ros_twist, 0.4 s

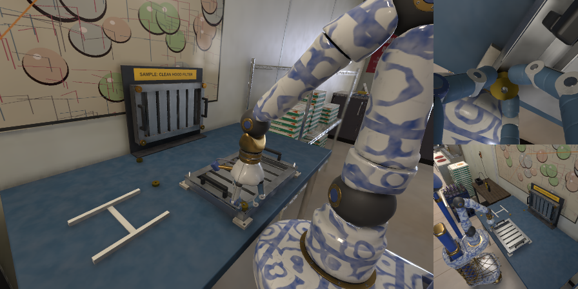R 307 39 917, 0 1 -100, 5 -100 -1, 20, tips 0 -18 144, 14 3 143, -15 15 145. Base. Camera 73 455 1301, 59 -70 -39, -74 -66 7

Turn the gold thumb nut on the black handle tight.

twist: {linear: {x: -0.002, y: -0.002, z: 0.004}, angular: {x: 0.00, y: 0.00, z: 0.00}}
gripper: {position: 0.019}
thumb: {thumb_x: -0.003, thumb_y: -0.036, thumb_z: 0.016}
index: {index_x: 0.068, index_y: -0.012, index_z: 0.034}
middle: {middle_x: -0.043, middle_y: 0.064, middle_z: 0.040}
cmd_vel: {linear: {x: 0.000, y: 0.000}, angular: {z: 0.000}}
